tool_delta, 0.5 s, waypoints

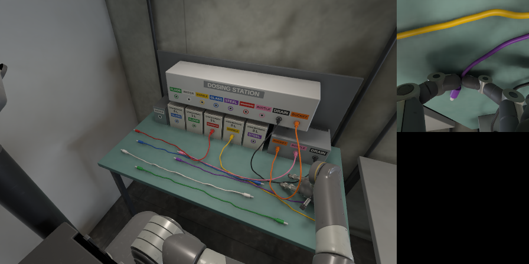R 478 823 491, 24 94 24, -62 -4 79, 1, tips 0 -16 158, 30 125 157, 0 8 161, -30 125 157. Base. Camera 1648, -1 65 76, 100 2 0

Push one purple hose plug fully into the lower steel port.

R500500502500500500499t500520487i500491508m500469474r500488509 B500500500
